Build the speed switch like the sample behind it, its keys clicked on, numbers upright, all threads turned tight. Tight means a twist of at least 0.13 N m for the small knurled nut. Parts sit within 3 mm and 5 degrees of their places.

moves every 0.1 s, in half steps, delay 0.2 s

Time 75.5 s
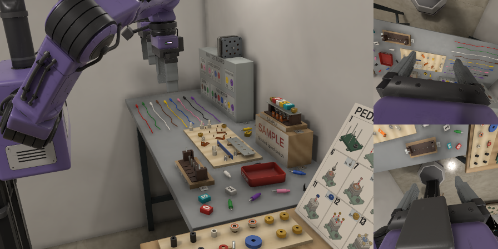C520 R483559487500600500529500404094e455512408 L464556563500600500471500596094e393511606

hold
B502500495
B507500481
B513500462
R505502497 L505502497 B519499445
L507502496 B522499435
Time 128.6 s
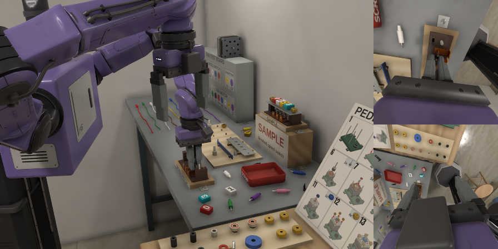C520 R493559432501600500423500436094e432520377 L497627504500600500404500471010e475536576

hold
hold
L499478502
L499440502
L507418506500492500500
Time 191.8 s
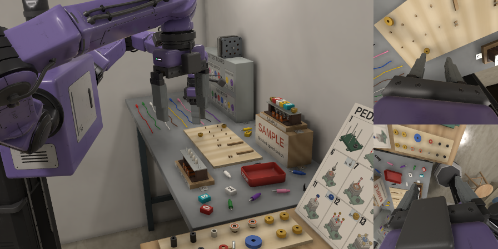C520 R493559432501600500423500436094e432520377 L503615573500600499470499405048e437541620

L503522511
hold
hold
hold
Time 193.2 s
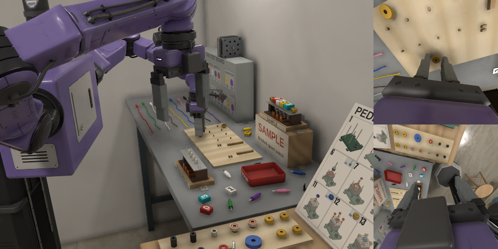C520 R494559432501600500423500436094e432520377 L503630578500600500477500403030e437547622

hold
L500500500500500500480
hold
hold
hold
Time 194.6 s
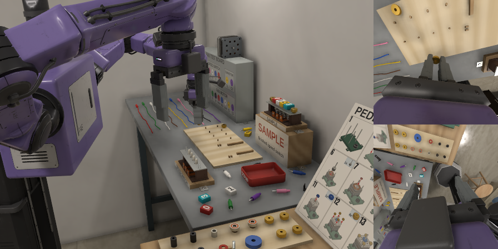C520 R493559432501600500423500436094e432520377 L502615573501600500487500401018e435543622

L480484414499454502500
L478494413499454502500
L478498413498454499500
L480500414498452499500
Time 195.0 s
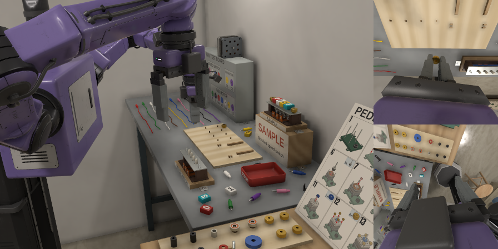C520 R494559432501600500423500436094e432520377 L498610558500600500515500401018e441538617

L480500414498452499500
L480502414498452499500
L480504414498454499500
L480508414500454500500
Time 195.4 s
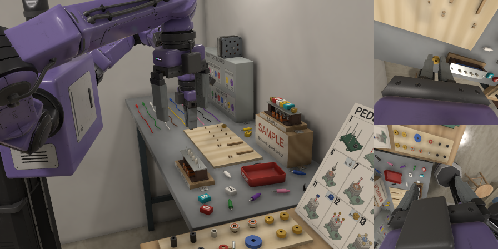C520 R494559432501600500423500436094e432520377 L495610543500600500542500409018e449534611

L482514421500458500500
L484522431498462499500
L489524456498476499500
L495520480
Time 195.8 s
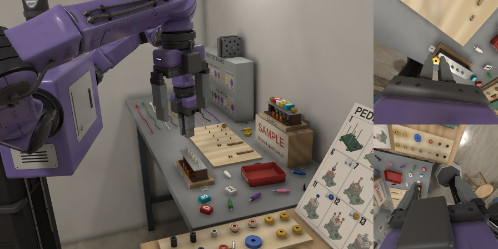C520 R494559432501600500423500436094e432520378 L492611528500600501565501424018e458532602

hold
L501504502
hold
hold
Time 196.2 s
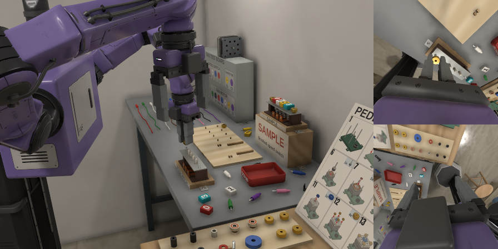C520 R494559432501600500423500436094e432520377 L491614524500600500571500429018e462533598

L500500500
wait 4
L498504499
L499508498
L499512498
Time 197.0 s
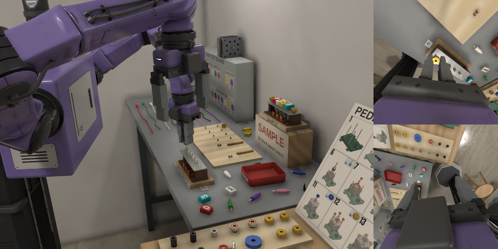C520 R494559432501600500423500436094e432520377 L491615524500600500570500429018e462533598

L500512500
L500516500
L500518500
L500516500
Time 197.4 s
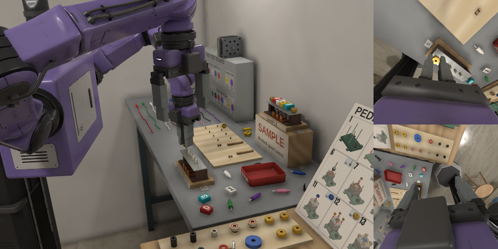C520 R494559432501600500423500436094e432520377 L491617524500600500571500429018e462533598

hold
L500502500
hold
hold
L500502500500546500500
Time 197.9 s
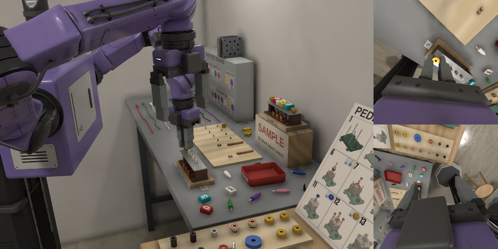C520 R493559432501600500423500436094e432520377 L491619524500600500570500429018e463534597

L500502500500592500500
L500502500500628500500
L500502500500638500500
L500502500500640500500
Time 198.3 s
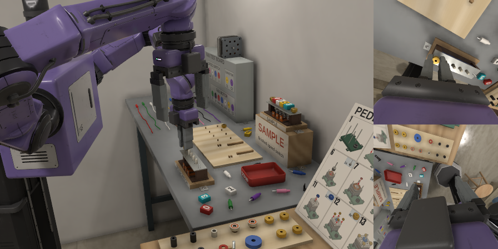C520 R493559432501600500423500436094e432520377 L491619524500600500553500415018e463534597

L500502500500640500500
L500502500500640500500
L500502500500640500500
L500502500500640500500
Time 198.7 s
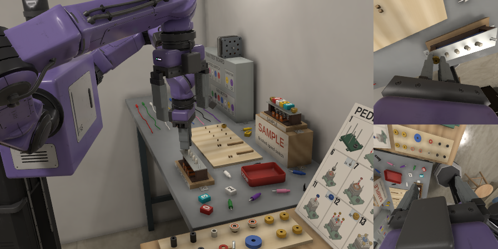C520 R493559432501600500423500436094e432520377 L491619524500600500465500407018e463532597

L500502500500640500500
L500502500500642500500
L500502500500642500500
L500502500500640500500
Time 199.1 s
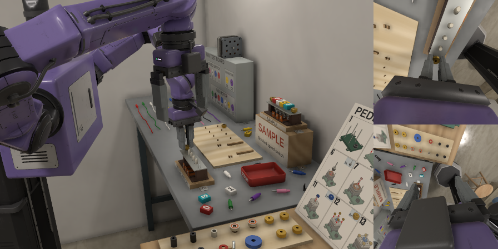C520 R494559432501600500423500436094e432520377 L491619524500600500411500454018e462531596

L500502500500640500500
L498502499500640500500
L498502499500640500500
L498502499500640500500
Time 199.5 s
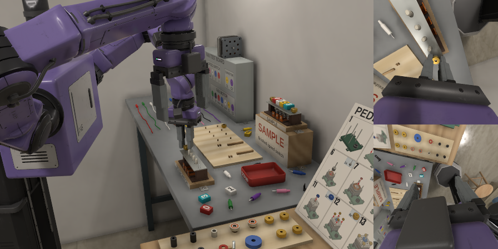C520 R494559432501600500423500436094e432520377 L491619524500600500411500545018e462530596

L498502499500640500500
L498502499500642500500
L498502499500642500500
L498502499500640500500
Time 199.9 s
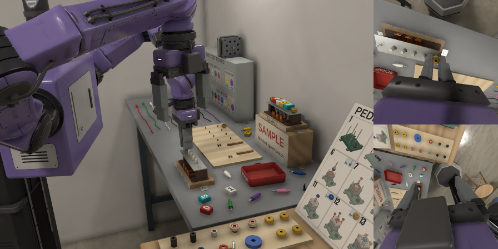C520 R494559432501600500423500436094e432520377 L491619524500600500473500596018e462530595

L498502499500632500500
L498502499500594500500
L498502499500550500500
hold
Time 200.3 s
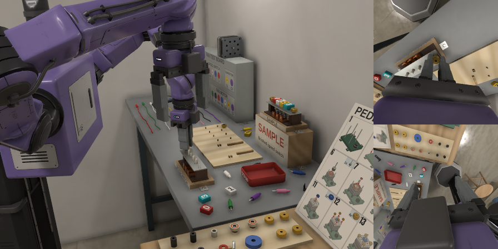C520 R494559432501600500423500436094e432520377 L491619524500600500544500590018e462529595

hold
hold
L498504501500454500510
L498504501500408500505
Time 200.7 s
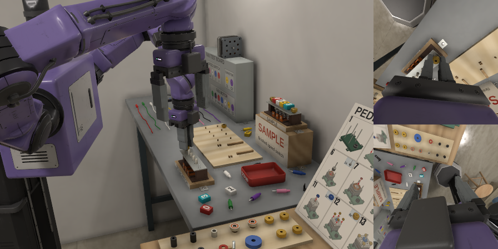C520 R494559432501600500423500436094e432520377 L491619524500600500562500578018e462529594

L500504500500370500500
L500500500500362500500
L500500500500360500500
L500500500498362499500e499500502
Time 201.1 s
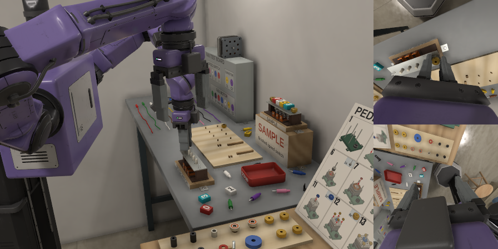C520 R494559432501600500423500436094e432520377 L491619524500600500514500599023e462529595

L500500500498362499500
L500500500498362499500
L500500500499360502500
L500500500499360502500
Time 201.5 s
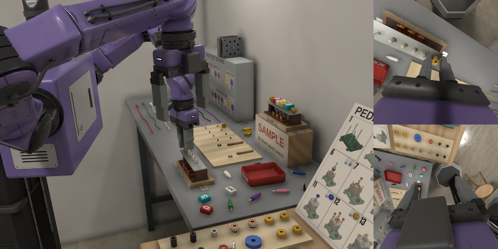C520 R494559432501600500423500436094e432520377 L491619524500600500436500577023e462530595

L500500500500360500500
L500500500500362500500
L500500500500362500500
L500500500500362500500
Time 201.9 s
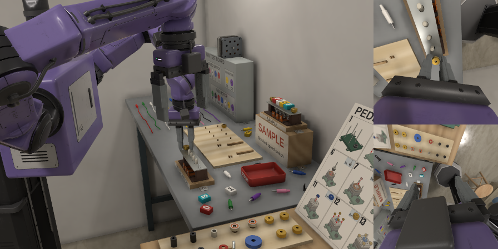C520 R494559432501600500423500436094e432520377 L491619524500600500400500504023e463531595

L500500500500362500500
L500500500500362500500
L500500500500360500500
L500500500500360500500
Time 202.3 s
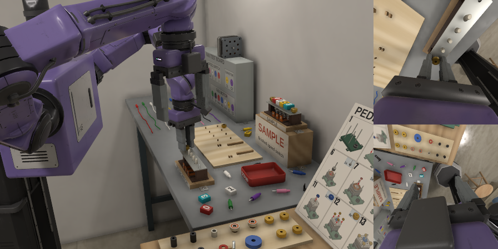C520 R494559432501600500423500436094e432520377 L491619524500600500430500429023e463532596

L500500500500360500500
L500500500500362500500
L500500500500362500500
L498500499500362500500
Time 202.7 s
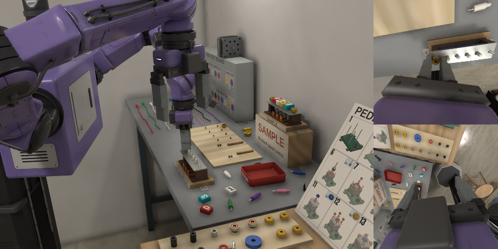C520 R494559432501600500423500436094e432520377 L491619524500600500506500400023e463533597

L498500499500362500500
L500500500500360500500
L500498500500360500500
L500498500500360500500
